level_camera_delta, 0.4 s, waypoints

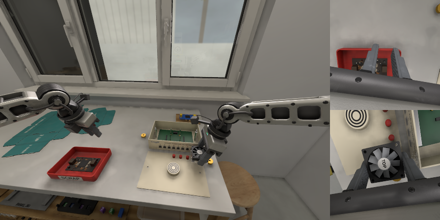R 140 367 301, -30 95 4, 14 1 99, 59. L -299 311 366, 9 94 33, 97 0 -26, 26. Base. Camera 427, 0 48 88, 100 0 0

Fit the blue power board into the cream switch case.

R469500509501492501488 L503500502500500500500 B500500460
